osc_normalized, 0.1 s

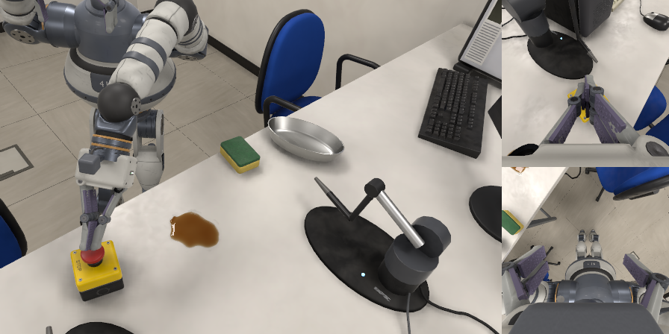R 279 36 310, 0 0 -100, 0 -100 0, 120. L 659 150 128, 71 -8 -70, -12 -99 0, 0. Camera 1037 357 707, -71 6 -70, -3 99 11

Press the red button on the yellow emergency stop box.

[0.000, 0.000, 0.000, 0.000, 0.000, 0.000, -1.00, -0.003, -0.002, -0.011, 0.000, 0.000, 0.000, 1.00]
